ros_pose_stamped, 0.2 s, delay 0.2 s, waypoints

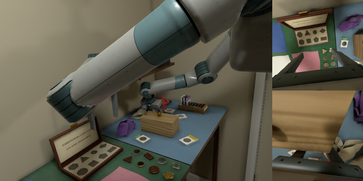R 642 -351 17, 2 -43 -90, 100 3 1, 73. L 615 122 216, 0 0 -100, 0 -100 0, 128. Base. Camera 8 659 589, 59 -75 -30, -80 -60 -8
right_pose: {position: {x: 0.6423, y: -0.3512, z: 0.0173}, orientation: {x: 0.681, y: 0.699, z: -0.151, w: 0.159}}
right_gripper: {position: 0.0733}
left_pose: {position: {x: 0.6145, y: 0.1224, z: 0.2165}, orientation: {x: -1.000, y: 0.000, z: 0.001, w: 0.000}}
left_gripper: {position: 0.1280}
base: {forward: 0.0000, left: 0.0000, turn_left: 0.000}

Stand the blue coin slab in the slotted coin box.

right_pose: {position: {x: 0.6426, y: -0.3518, z: 0.0170}, orientation: {x: 0.679, y: 0.701, z: -0.148, w: 0.157}}
right_gripper: {position: 0.0610}
left_pose: {position: {x: 0.6144, y: 0.1215, z: 0.2166}, orientation: {x: -1.000, y: 0.000, z: 0.000, w: 0.000}}
base: {forward: -0.0004, left: 0.0002, turn_left: 0.000}
